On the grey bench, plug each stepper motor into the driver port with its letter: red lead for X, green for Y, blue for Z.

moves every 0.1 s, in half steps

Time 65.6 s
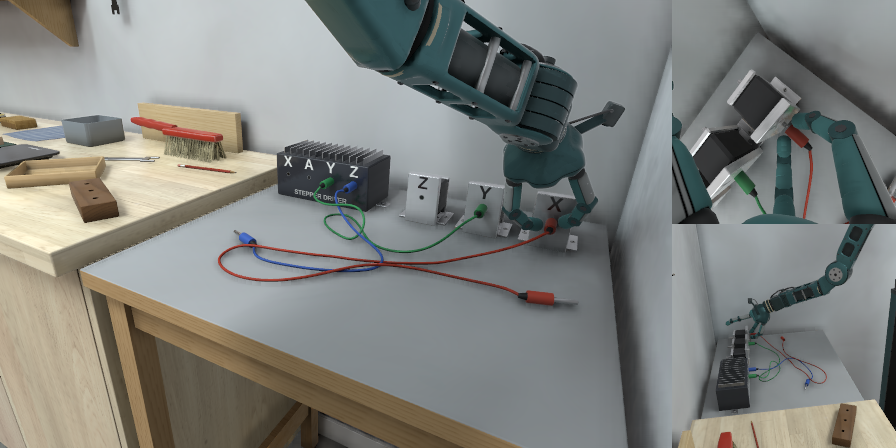C522 R575552389542585531473545415087t500384631i517510652m482510652e495479329

R478504456
R492500483
hold
hold
hold
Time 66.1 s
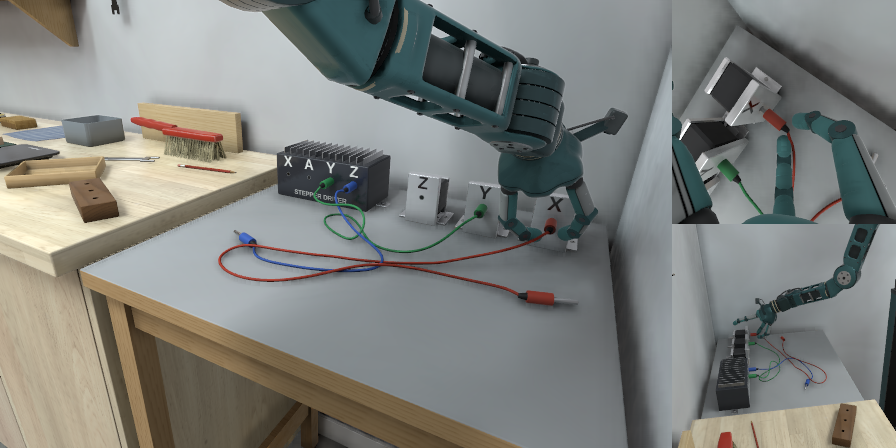C522 R572552383543586529469544416087t500384631i517510652m483510652e489481325

hold
hold
Ri486492494m513492496
Ri483490491m517490491
Ri484490490m517490490
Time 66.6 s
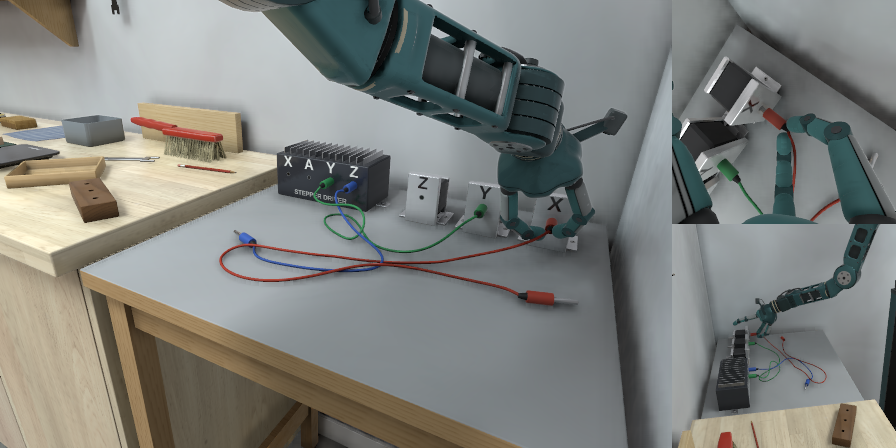C522 R572552383543586528469544416077t500384631i510506649m489506651e489481325

Ri484491489m516491489
Ri484491489m516491489
Ri485491489m516491489
hold
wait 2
R503498507
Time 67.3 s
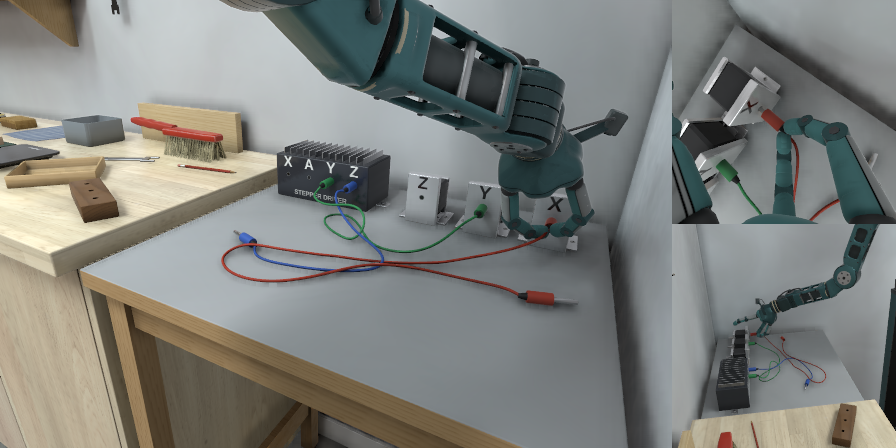C522 R572553383543586528468544416074t500384631i508505648m491505649e489481325

R506498513
R508496517
R511496520
R513496523
R516496526
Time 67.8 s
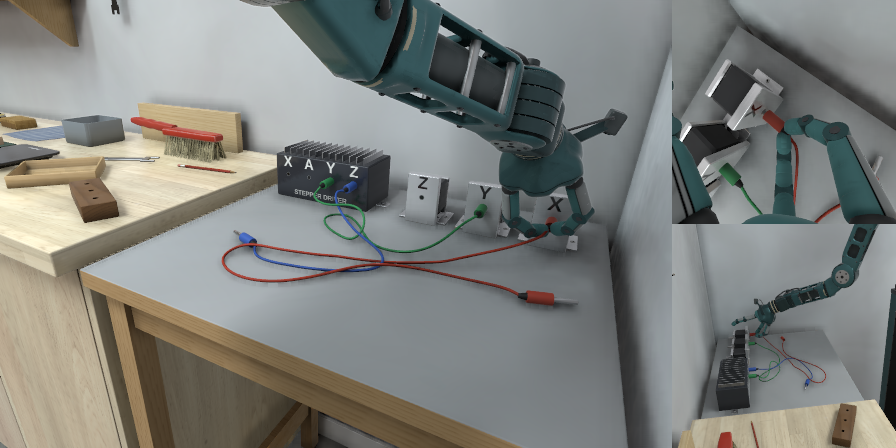C522 R573553385543586528468543416074t500384631i508505648m491505649e491480327

R514494527
R512494521
R511492520502500499500
R508492517
R502494506
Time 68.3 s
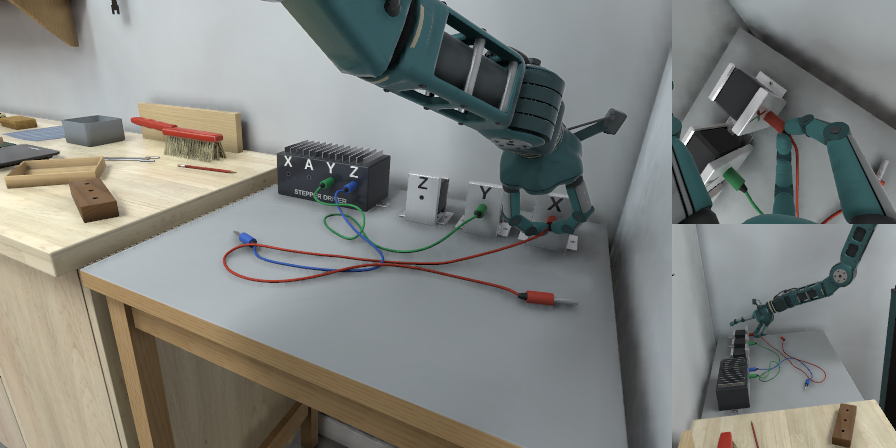C522 R574553386543586528468543416075t500384631i509505648m490506649e493480328

R496496495
R496498495
hold
hold
hold
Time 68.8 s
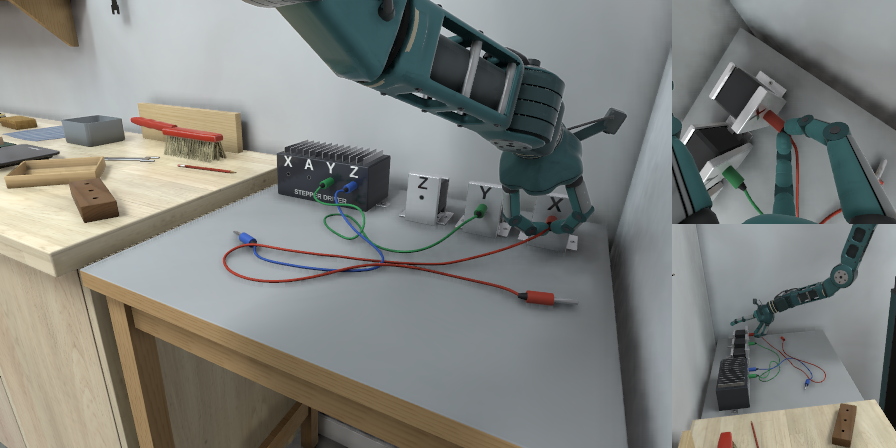C522 R574552386543586528468544416074t500384631i508505648m491505649e491480327

Ri501501498m499500498
Ri508505499m492505499
hold
Ri508505499m492505499
Ri508505503m492504502
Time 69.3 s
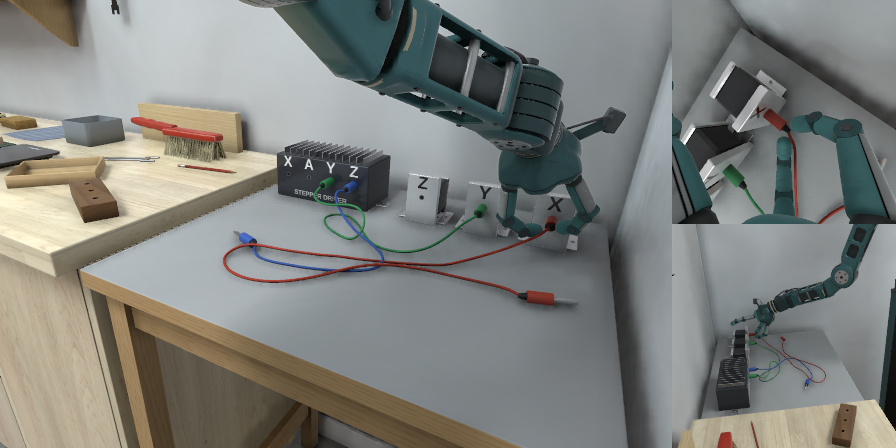C522 R573552386543586528468544416087t500384631i516510646m482510648e491480327

Ri504502504m497502503
Ri500500504m500500504
R500500500i499499503
hold
hold
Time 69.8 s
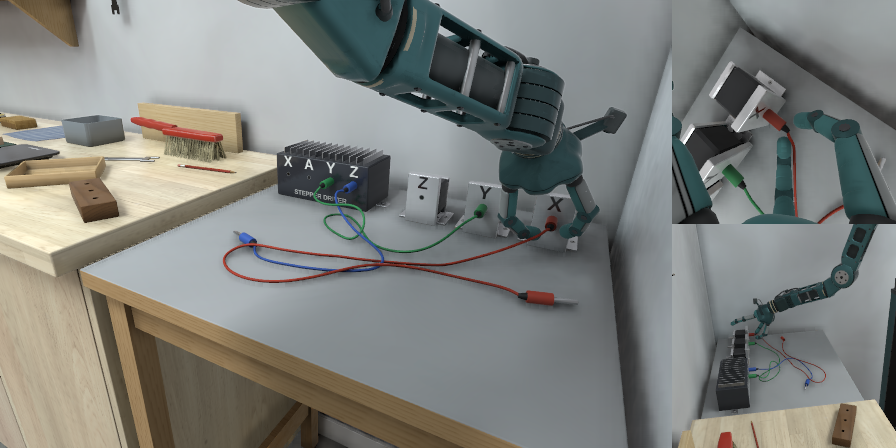C522 R573552386543586528468544416090t500384631i519511652m481511652e491480327

Ri500500501
hold
R499498498
R494486492503504495500
R488472482508510491500
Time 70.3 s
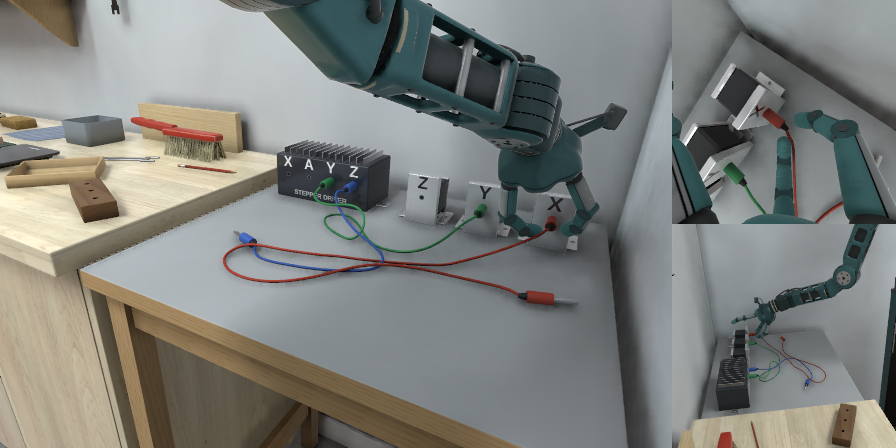C522 R573550384546584529468546417090t500384631i519511652m481511652e489481326

R486466473514520492500
R487468467516530495500
R482476465516534497500
R477486468515536503500
R468494467515536506500
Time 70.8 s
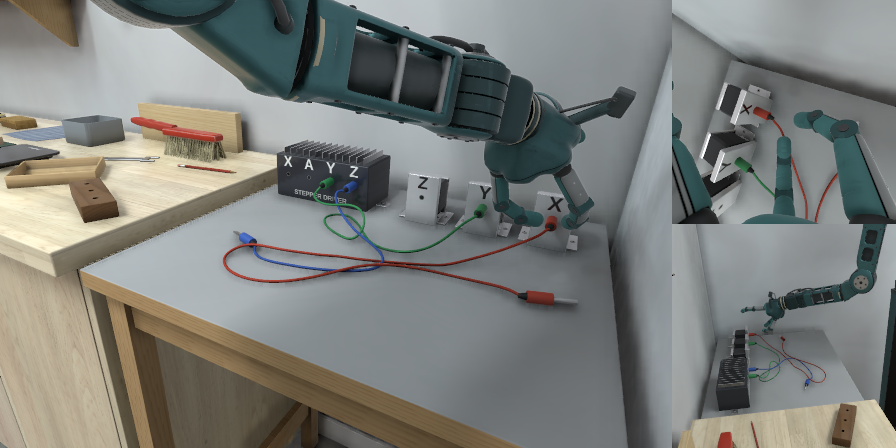C522 R568544376555580526447557437090t500384631i519511652m481511652e475484319

R461500467515536506500
R460504466513534507500
R462508466512534508500
R464514468512536511500
R464520468512536511500
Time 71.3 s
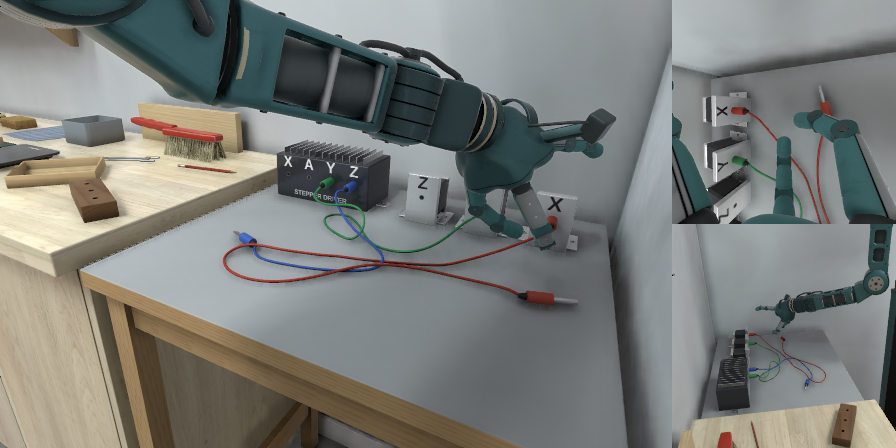C522 R557546366555582518426557465090t500384631i519511652m481511652e466484312

R465524466510534512500
R468526467507534512500
R479532473502528512500
R491536482499520511500
R498524491498510507500
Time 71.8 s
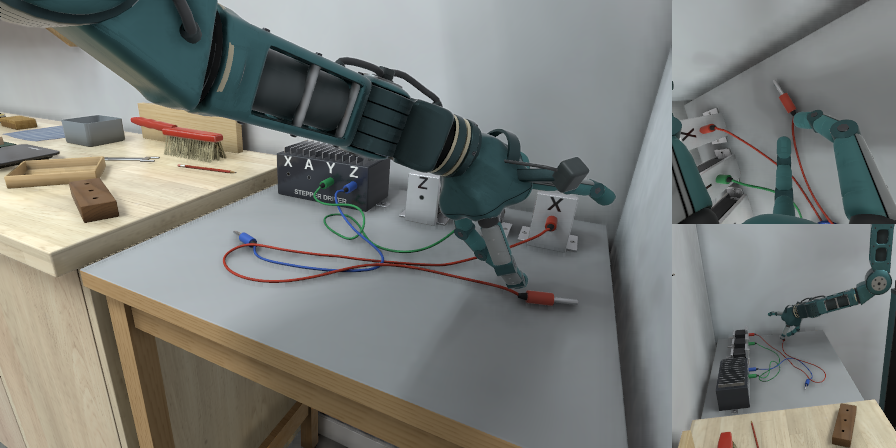C522 R552554359550586508415550487090t500384631i519511652m481511652e465484311

hold
hold
hold
R515512496
R531522493
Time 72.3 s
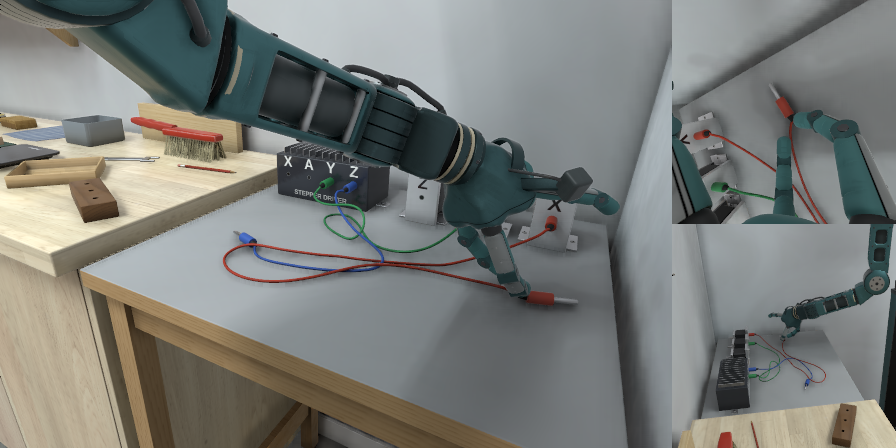C522 R554556358549587507414550487090t500384631i519511652m481511652e466484312

R526524494
R512518498
R503516500
R500512500
R499508498
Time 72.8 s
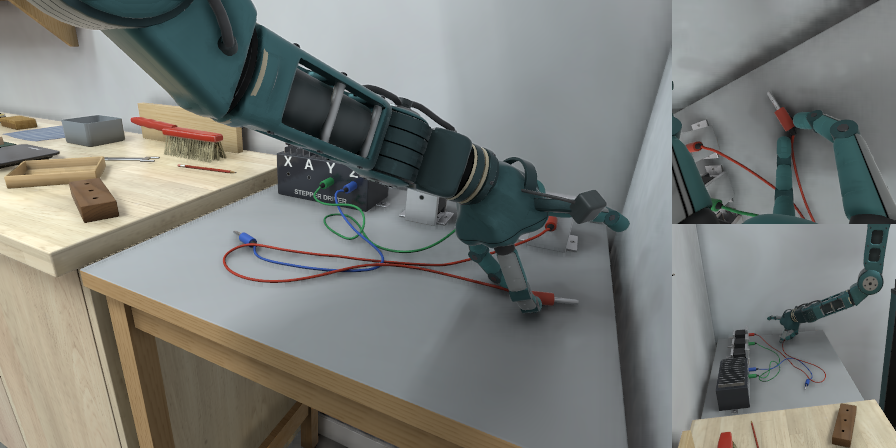C522 R556560358550587507415550487089t500384631i519511652m481511652e470484316

Rm500500501
R500504500
Ri501501502m499500502
Ri492495501m508495501
Ri487493496m517490491
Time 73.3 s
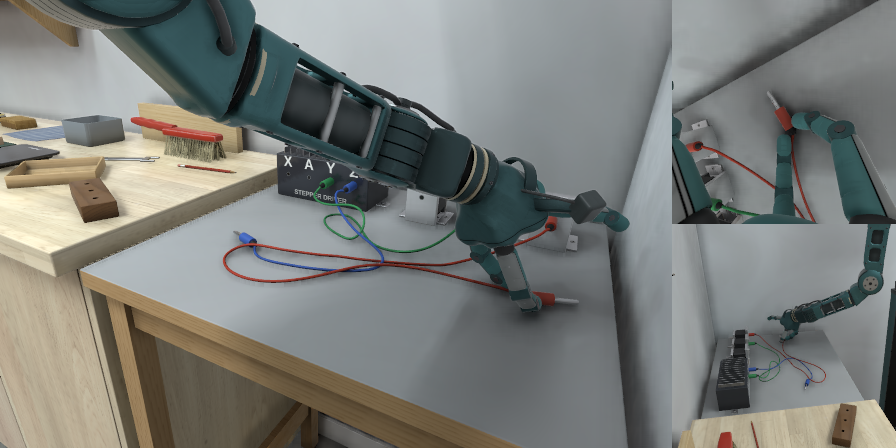C522 R556560358550587507414550487083t500384631i515509653m486508653e470484316

Rm515491491
Rm511494492
Ri494497497m506496496
Rm505497497
hold
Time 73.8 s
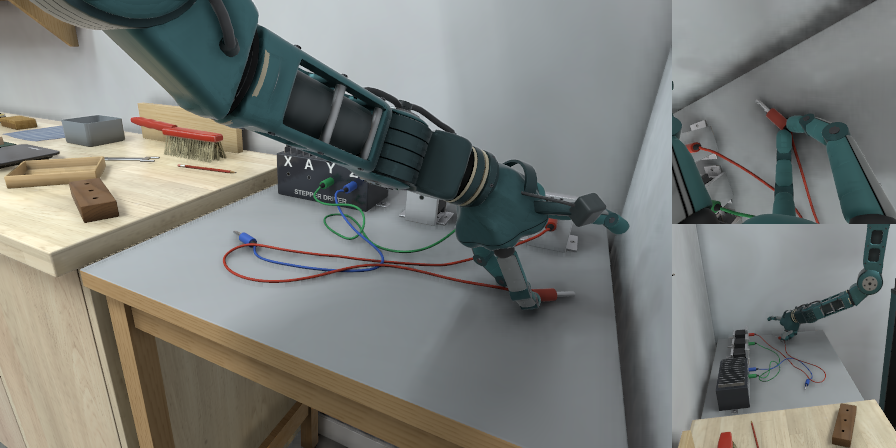C522 R556561358549587507414550487075t500384631i511506651m492504648e470484316

Ri493496497
Rm507496496
Ri493496496m508495495
hold
hold
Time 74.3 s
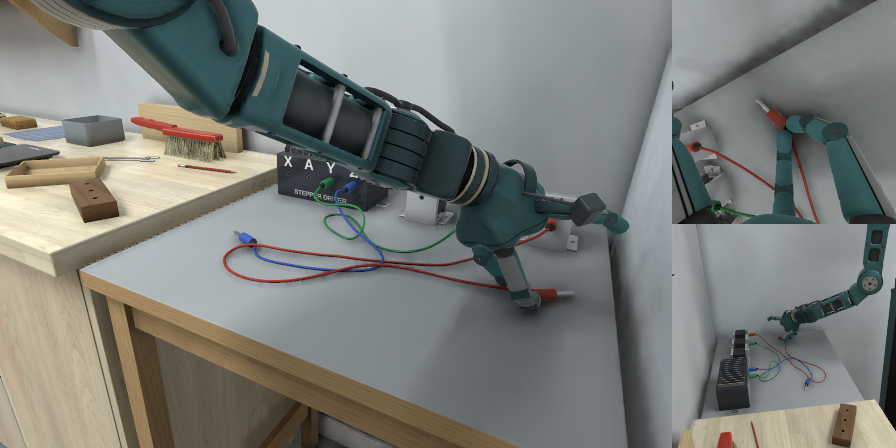C522 R556561358549587507414550487075t500384631i511506651m493504648e470484316

R492474509505498493500
R482450522510494487500
R467436539512488486500
R454434552513484487500
R445442562512480490500
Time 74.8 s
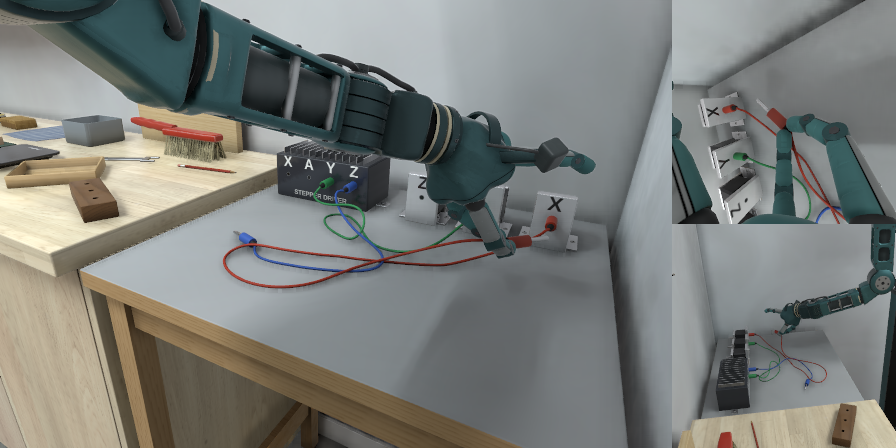C522 R548547368557580520421560484075t500384631i511506651m493504648e463484309

R437456566511476491500
R433472569509472495500
R428486570506470501500
R425494570504470502500
R423500567501470502500
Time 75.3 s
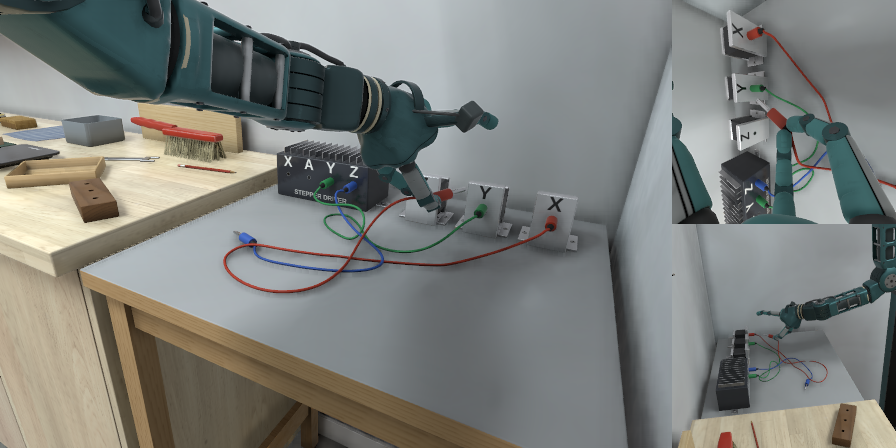C522 R529541386551577538429563468075t500384631i511506651m493504648e462483303

R422502565501470502500
R420504564501470502500
R420504564501472504500
R419504562501472504500
R418504563500472503500
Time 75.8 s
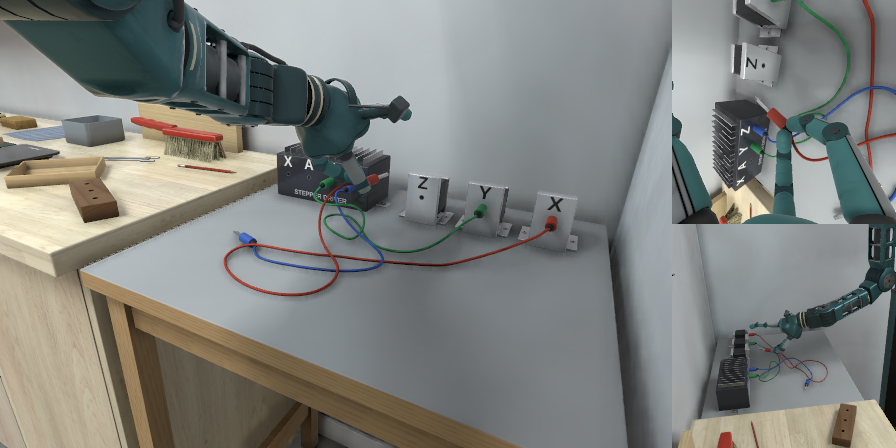C522 R507542404538578550439562451075t500384631i511506651m493504648e467484305

R416506562500474503500
R418506561500476503500
R418506561500476503500
R417510559498478504500
R416516555497480505500
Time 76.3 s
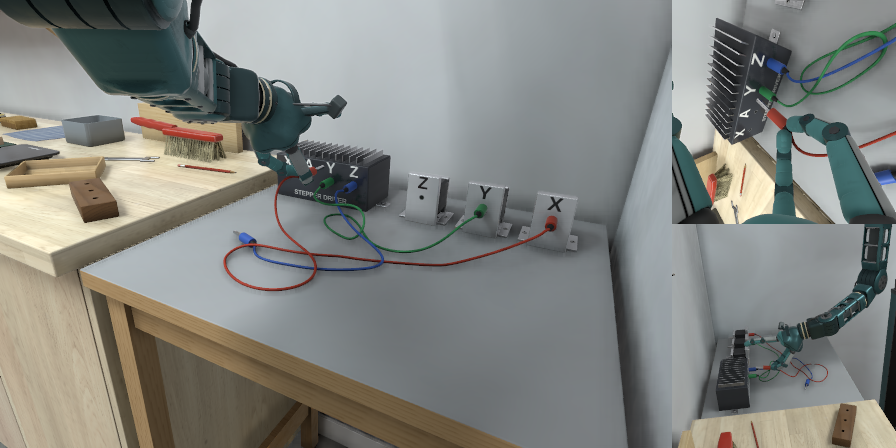C522 R484545420525579556449560438075t500384631i511506651m493504648e468484315

R414526553495482507500
R422530553492486509500
R449528548491492508500
R476522540491498505500
R492512525
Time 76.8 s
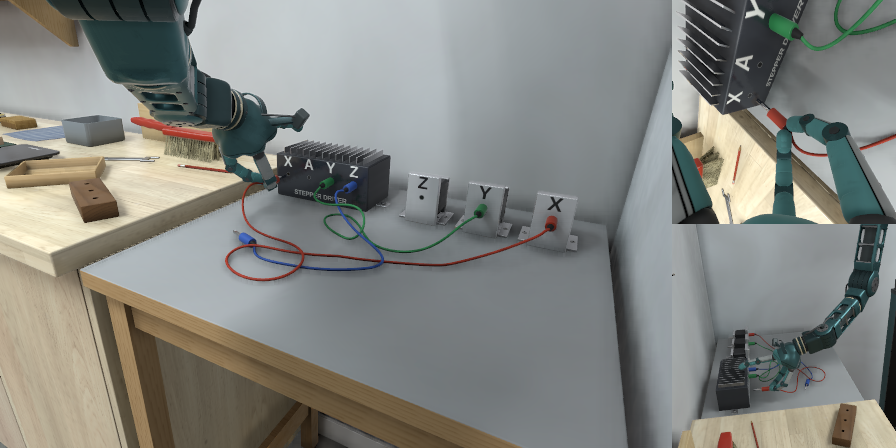C522 R470551432517584552452553430075t500384631i511506651m493504648e464483331

hold
hold
hold
hold
R505500506503498500500
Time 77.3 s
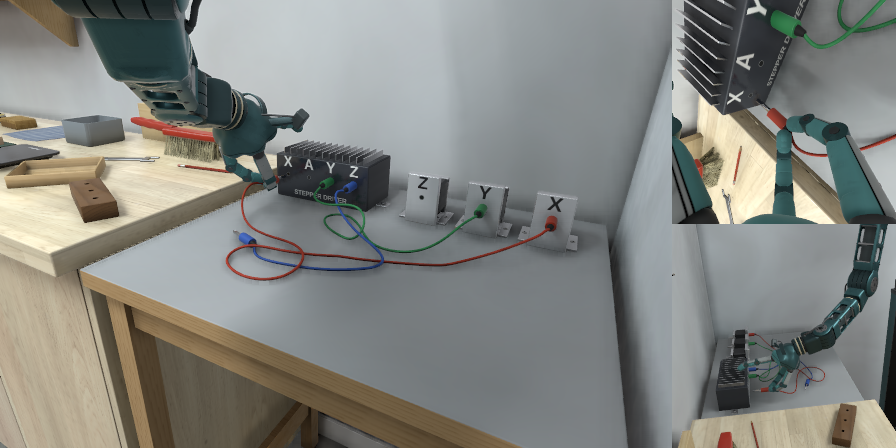C522 R470551433516584552452553430075t500384631i511506651m493504648e464482333

R507502512504496499500
R508502514
R508500509502498499500
R506498508
R503500507
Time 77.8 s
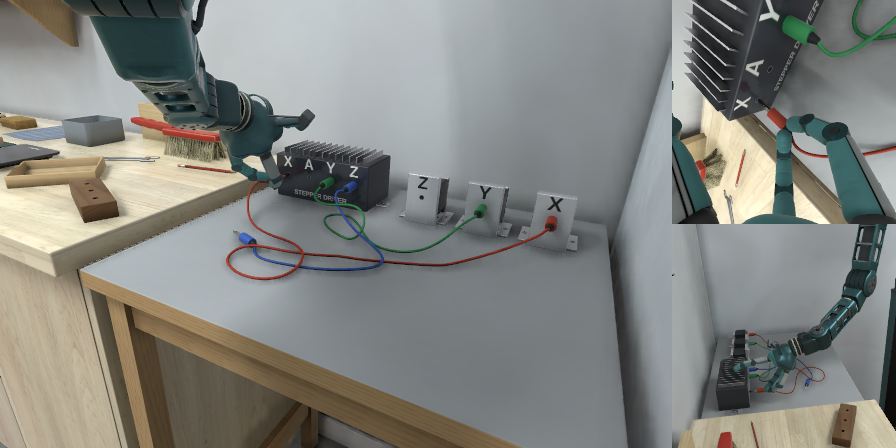C522 R472552435516582554454555430075t500384631i511506651m493504648e464482335

R504500512
R508498514
R510498515
R510500515
R509498518
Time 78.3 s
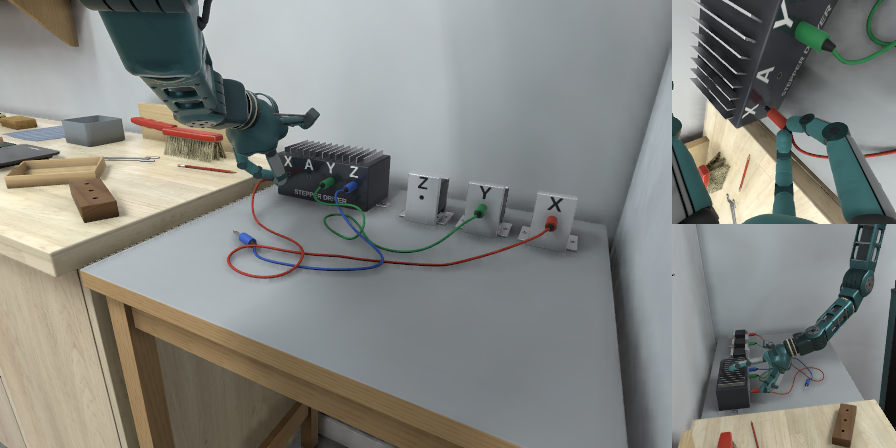C522 R473552439516583554454555430075t500384631i511506651m493504648e464481338

R509498518
R511498520
R513496523
R513498523
R513498523
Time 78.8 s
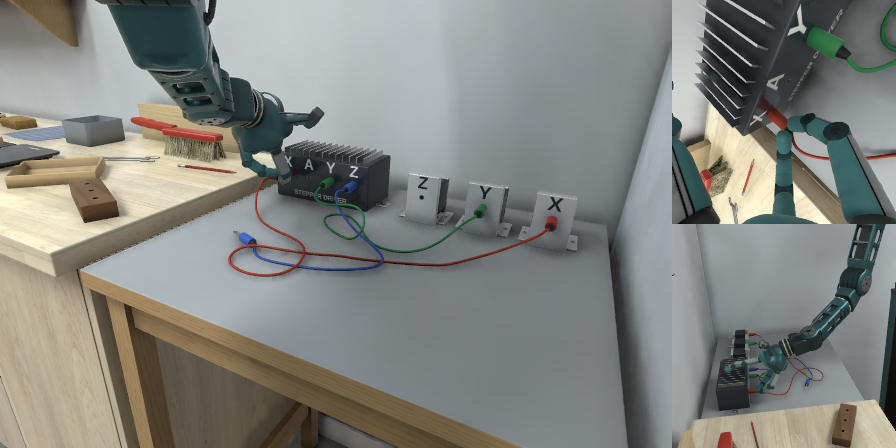C522 R475552442515583554454554430076t500384631i512507651m492505648e465480342

hold
hold
R503498507
R497500497
R498500494
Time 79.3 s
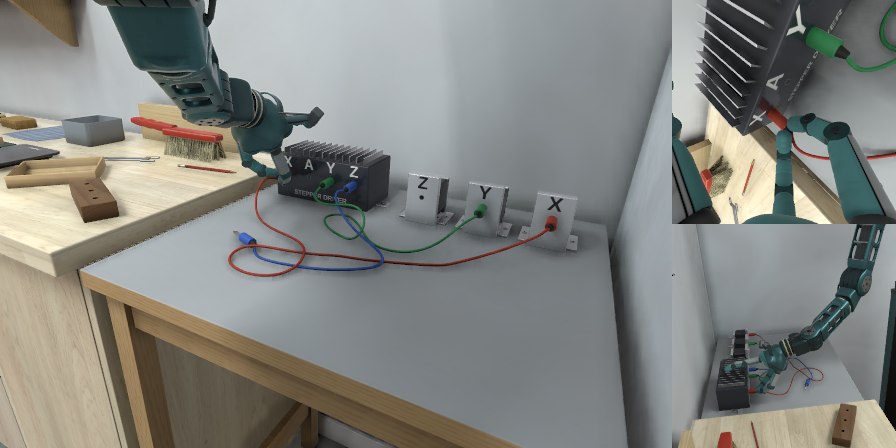C522 R475552441516583554453555430075t500384631i512507651m492504648e465480342

R499500496
hold
hold
hold
Ri508505500m492505501
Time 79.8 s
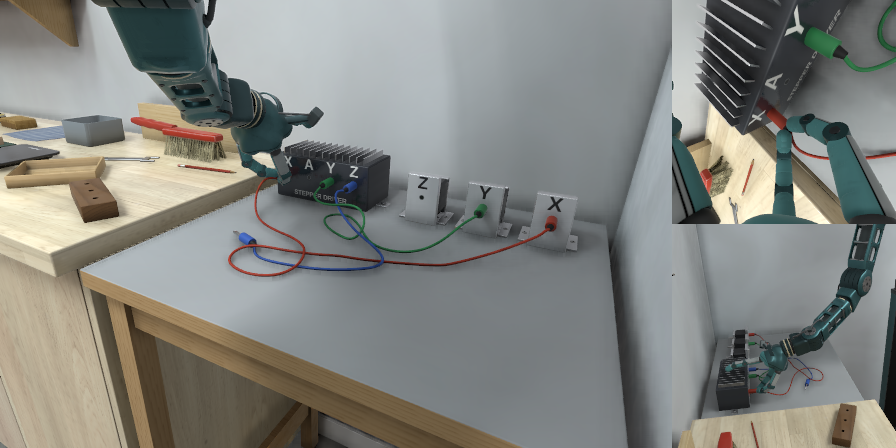C522 R475552441516582554453555430075t500384631i511506651m493504648e465480341

Ri508505499m492505499
hold
Ri507504501m489506502
Ri503501502m493504504
Ri500500502m496502504
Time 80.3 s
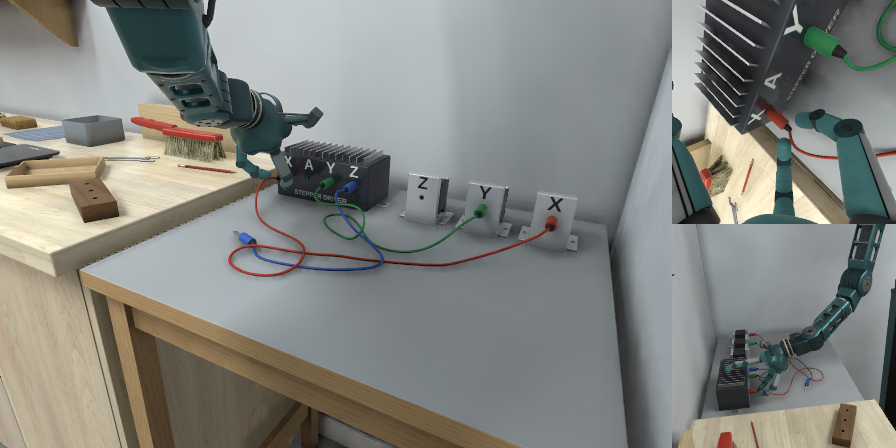C522 R475552441516582554454555430092t500384631i521512652m480511650e465480341

Rm500500503
hold
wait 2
R497488490506496501500
R492474481510492502500
R492468473511482501500
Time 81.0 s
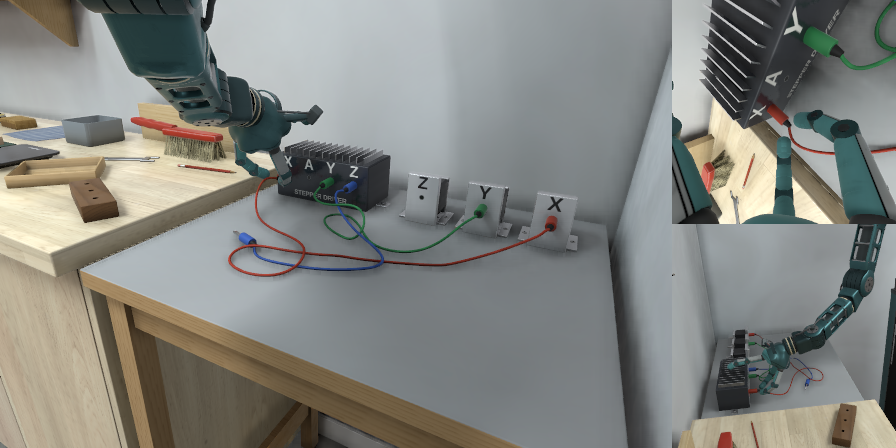C522 R474549439514581557455557431090t500384631i519511652m481511652e465482336

R492466471508472501500
R494474467504466499500
R497480467503466497500
R498488463499466496500
R500492462498466494500
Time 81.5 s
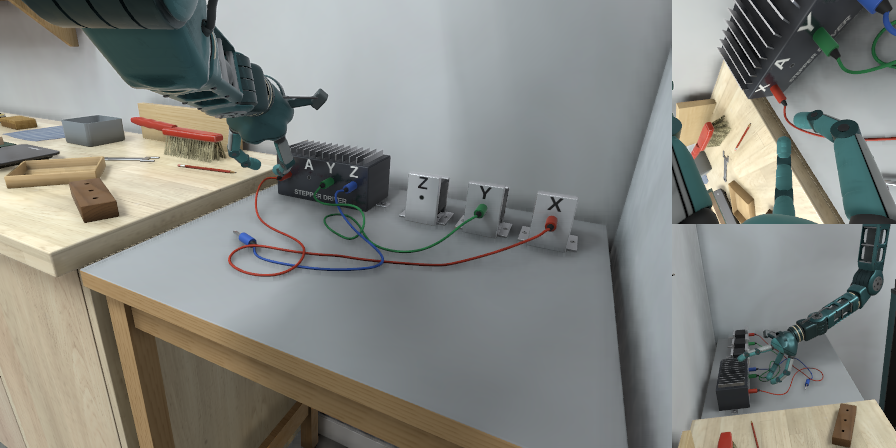C522 R472543430498579562477560423090t500384631i519511652m481511652e468484320

R500494459497468493500
R501496456495468491500
R501496456494468489500
R502498458494466489500
R500504459494466492500
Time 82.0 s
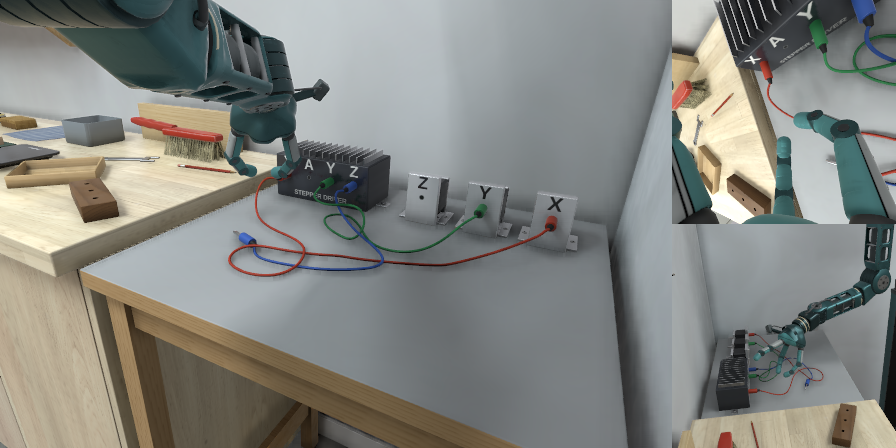C522 R472542419487582556507557418090t500384631i519511652m481511652e467484311

R499508460492468493500
R501514453489468493500
R502522442488468492500
R502532426490476490500
R503540418491486489500
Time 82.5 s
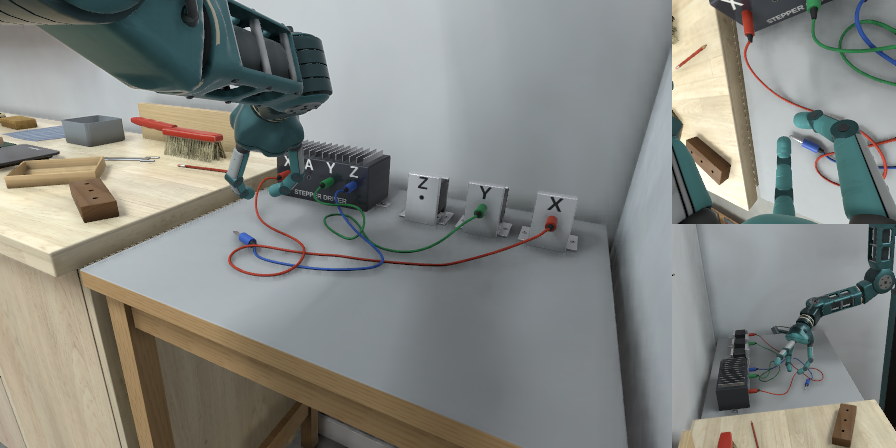C522 R472547404480587544534548419090t500384631i519511652m481511652e465484307

R498544430491492492500
R495540453491494495500
R497526477
hold
hold
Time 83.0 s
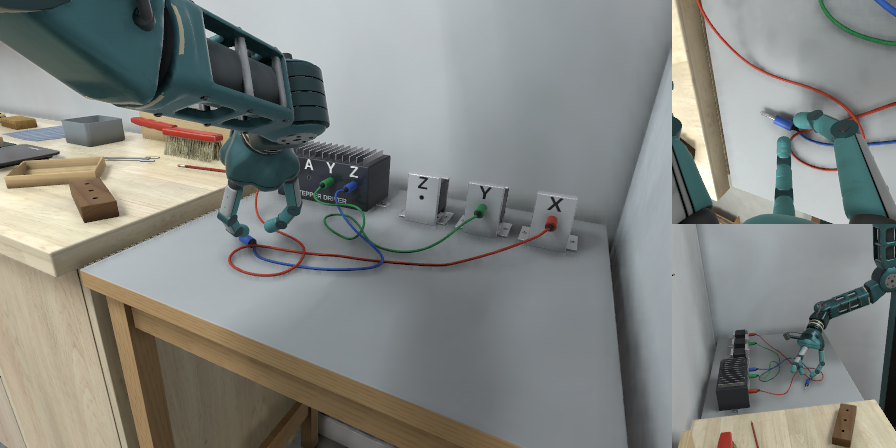C522 R472555392482591538539542418090t500384631i519511652m481511652e462483302

hold
R489510506
R483522511
R488524510500498500500
R495518507
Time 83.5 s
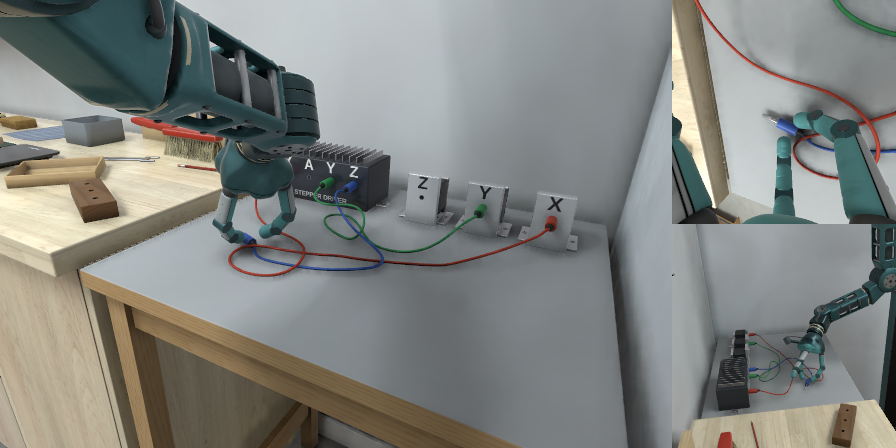C522 R470558394481591538540542419090t500384631i519511652m481511652e463484304

R498514504500500500500
R498512501
R499508498
hold
Ri500500501m499500501
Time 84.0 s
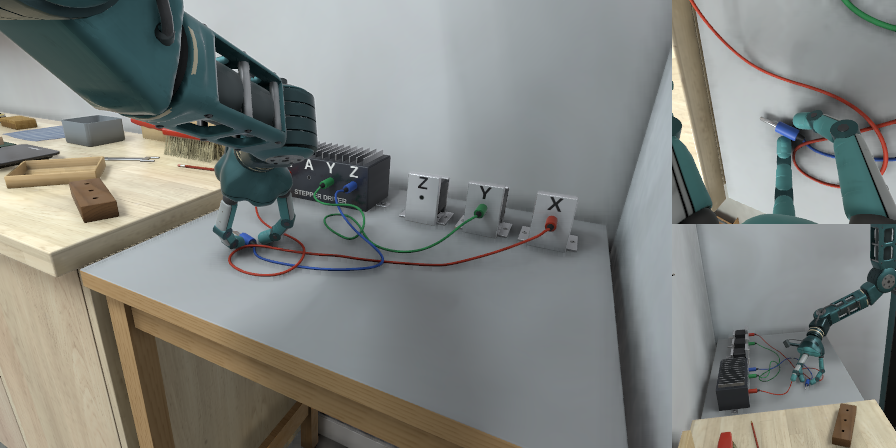C522 R469561394481591538540542419089t500384631i518511652m482510652e464484305

Ri500500502m499501502
Ri492495501m508495501
Ri483490491m517490491
Ri485491491m515491491
Ri489495493m510495493
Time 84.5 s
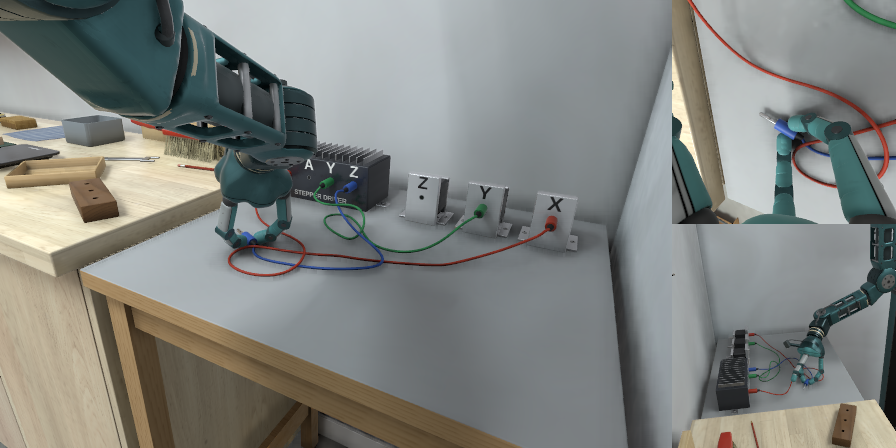C522 R469561394481591538540542419080t500384631i513507651m487507651e464484305

Ri490496494m510496494
Ri490496495m510495495
Ri490497495
Ri490497495
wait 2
Ri484491490m516491490
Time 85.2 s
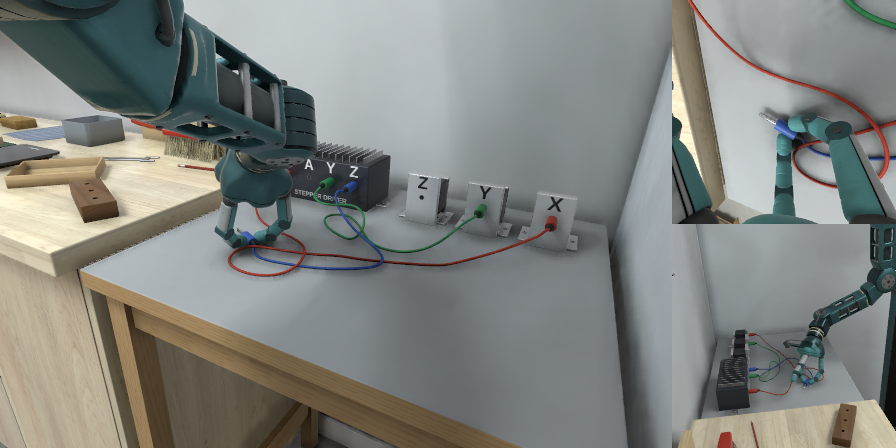C522 R469561394481591538540542419081t500384631i513507651m487508651e464484305

hold
hold
hold
hold
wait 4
R509474505504504499500
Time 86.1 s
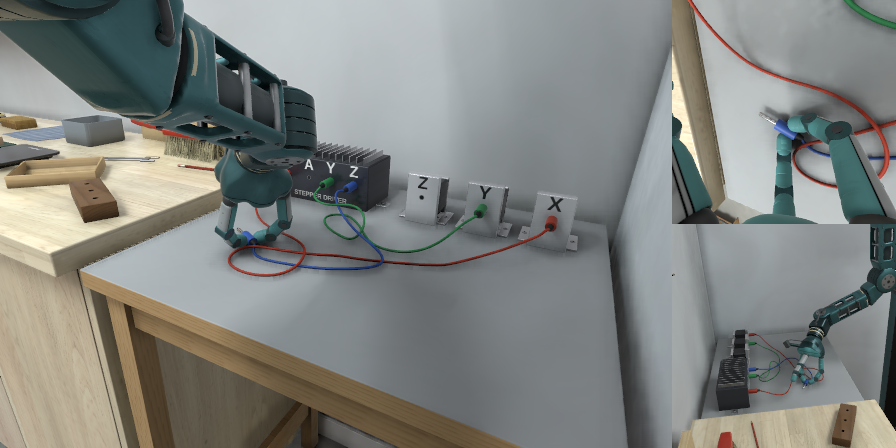C522 R469561394482591538540542419080t500384631i512507650m487507651e464484305

R523448512509508498500
R542436517509518498500
R560436521504526502500
R568448517501532504500
R567464513499536506500
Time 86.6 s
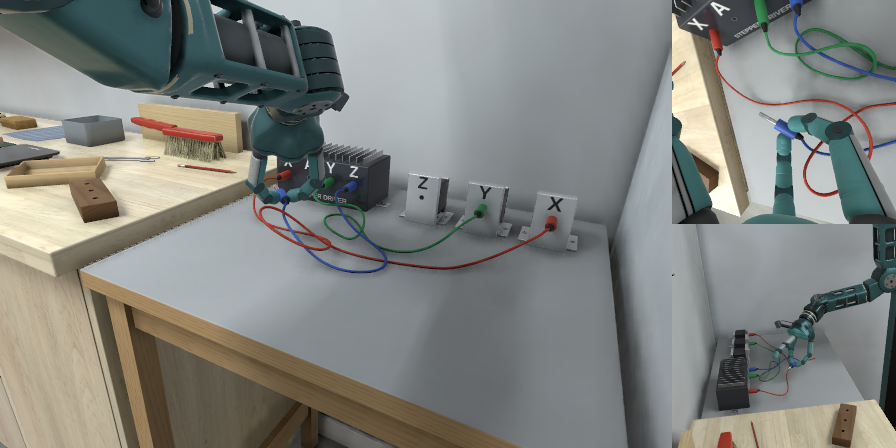C522 R483545399489589545521547414080t500384631i512507650m487507651e462483303

R565478507498536507500
R562486504496536508500
R560496501496534508500
R560500501498534510500
R561502502499534511500
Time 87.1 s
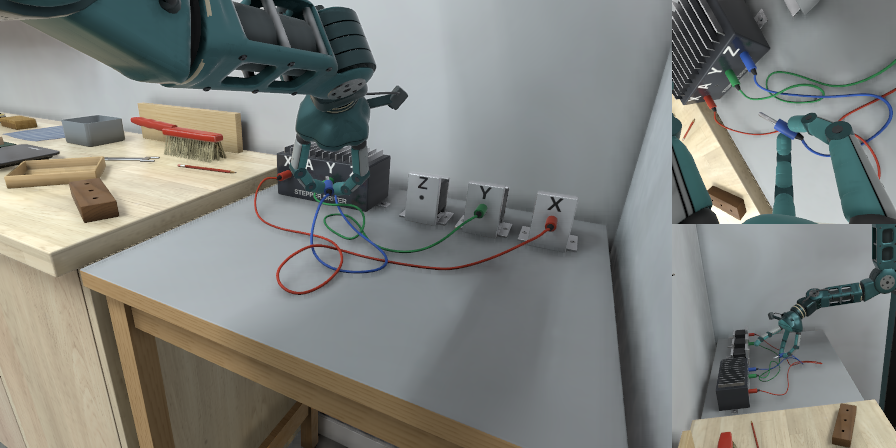C522 R500543400496589545488545411080t500384631i512507650m487507651e462484306

R561504502499536511500
R559504504499534511500
R561506502500534510500
R561508502502534512500
R562512501502536512500
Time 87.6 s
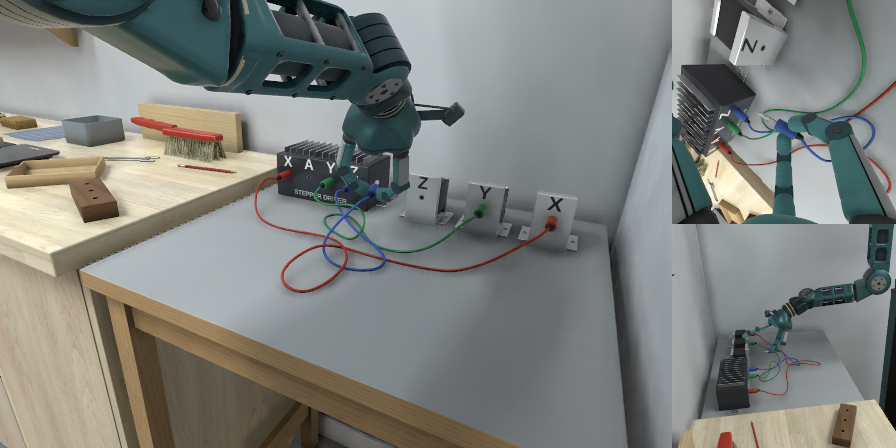C522 R516545401500589546456542420080t500384631i512507650m487507651e466484312

R561520500502534512500
R557528501502532512500
R550528511499524511500
R539524520496514508500
R523514515
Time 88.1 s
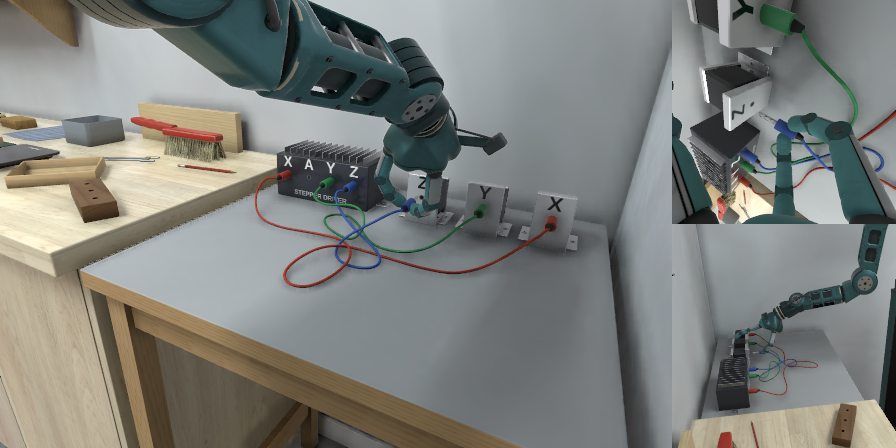C522 R530551404502589545436536432080t500384631i512507650m487507651e473484320

R507504505
R500500500
hold
hold
R504500505
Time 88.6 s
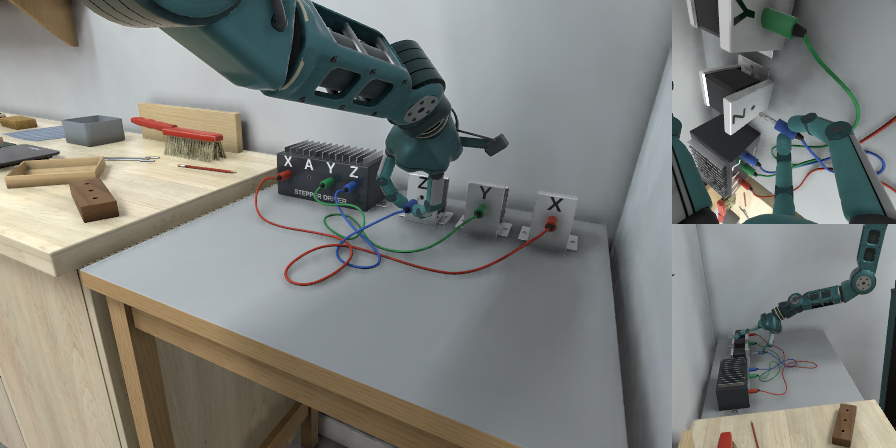C522 R530552404502589545436536432080t500384631i512507650m487507651e474484321

R509502511
R507502512501500502500
R505502509
R503500507
R505500509
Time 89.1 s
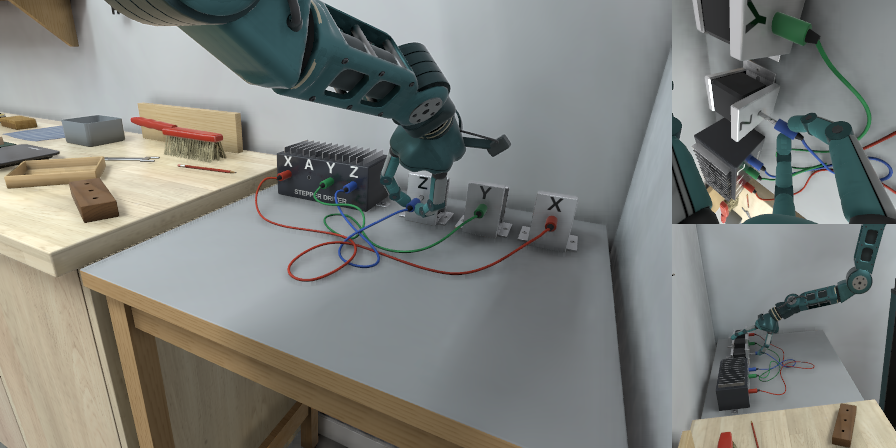C522 R531552406501589545436536432080t500384631i512507650m487507651e477484323

R507498512
R510498515
R510498515
R510498515
R507496512
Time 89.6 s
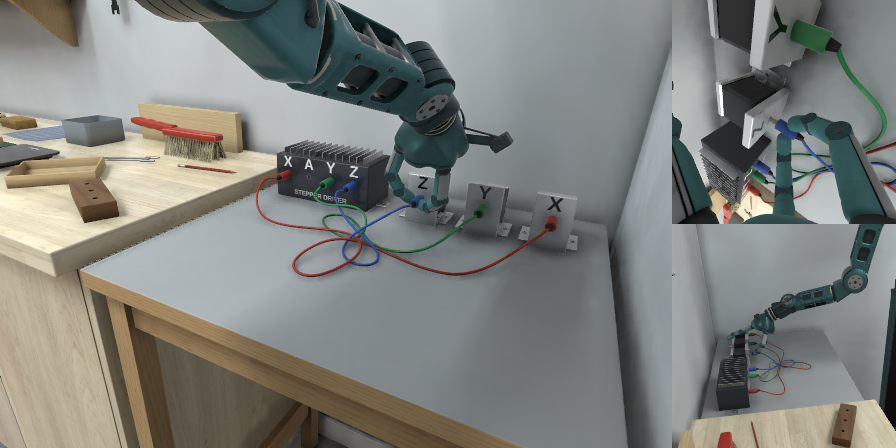C522 R534552410501589545436536432080t500384631i512507650m487507651e479483327

hold
hold
hold
Ri508505500m492505500
Ri508505499m492505499
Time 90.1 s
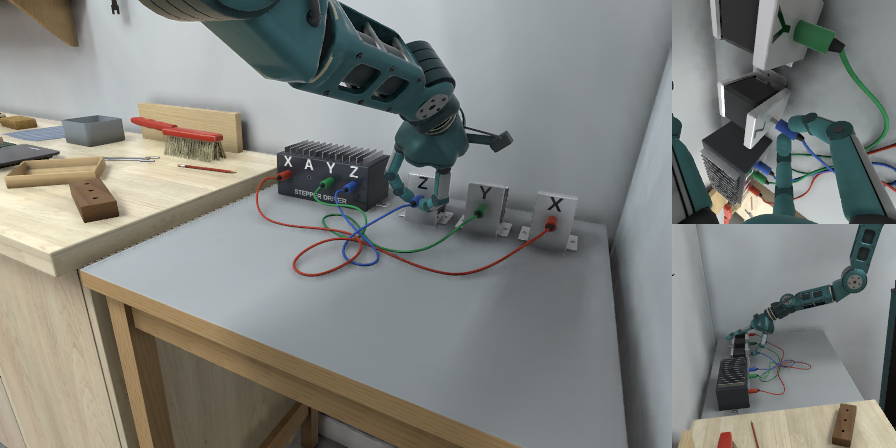C522 R534551410501589545436536432083t500384631i514508650m485509650e480483327

Ri508505499
Ri505503501
Ri500500502m500500502
Ri497499503m503499503
hold
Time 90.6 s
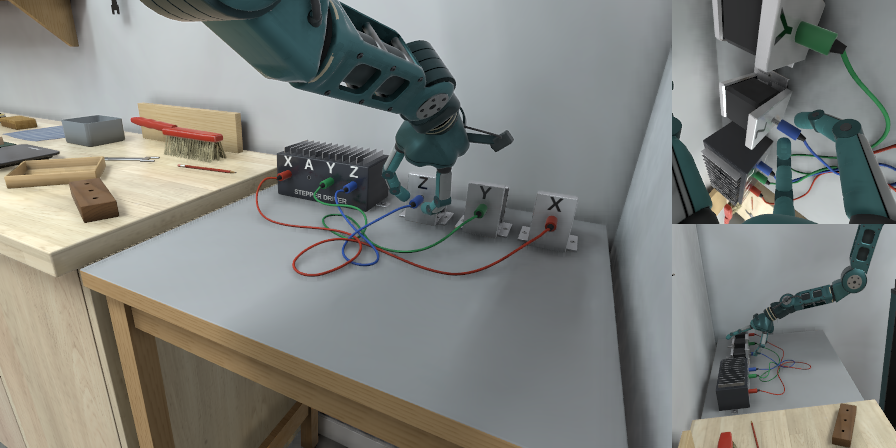C522 R534551411502589545436536432090t500384631i519511652m481511652e480483327

hold
hold
hold
R488506482506492495500
R478510466511484491500
R482506471509488492500
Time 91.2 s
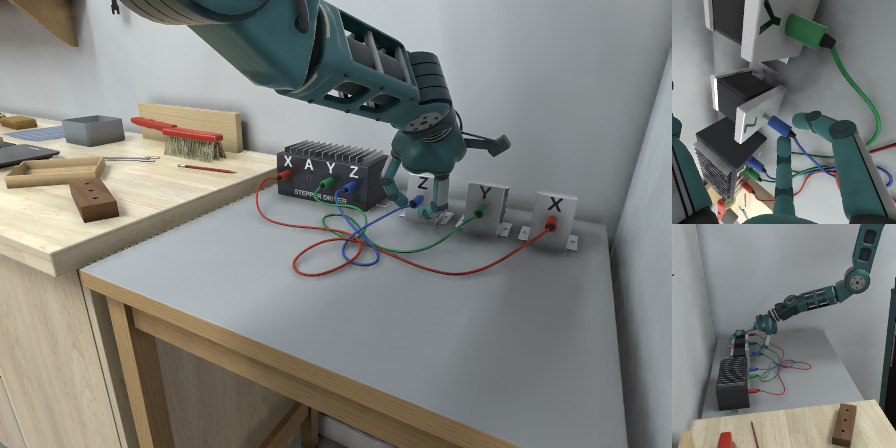C522 R531553407501587549441540430088t500384631i518510652m482510653e477483324

hold
hold
hold
hold
hold
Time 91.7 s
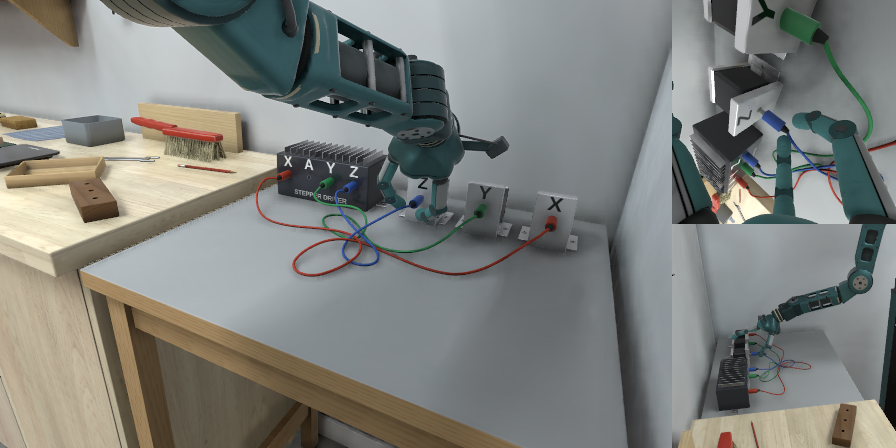C522 R531553406502586551443542430088t500384631i518510652m482510653e476484322

Ri487493496m513492495
Ri483490491m517490491
Ri483490490m517490490
Ri484491489m516491489
Ri484491489m516491489
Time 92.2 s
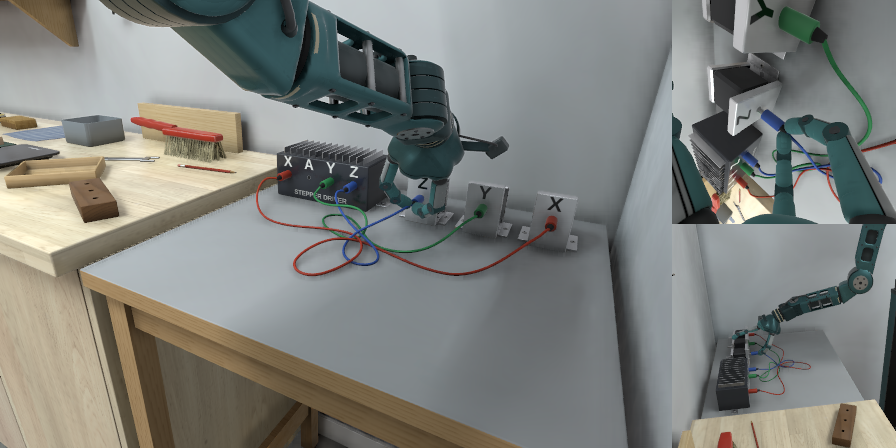C522 R531553406502586551443542430074t500384631i509505649m491505649e476484322

Ri484491489m516491489
hold
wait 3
R503498507
R507498512
R508496517
